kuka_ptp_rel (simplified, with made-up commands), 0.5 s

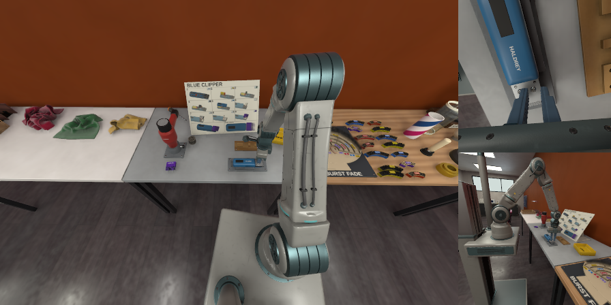R joints -15 34 -5 122 7 24 95, 473 75 43, 0 0 -100, 100 -1 0, 17. Torso joints 548. Base. Camera -4 162 730, 58 9 -81, 16 -99 0

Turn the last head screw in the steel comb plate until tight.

PTP_REL {A1 11.71, A2 0.40, A3 13.84, A4 -1.13, A5 -18.88, A6 0.88, A7 -36.20}
GRIP(12.0)
SET_torso({t1 -1.2})
SET_base({forward 0.0, left 0.0, turn_left 0.05})
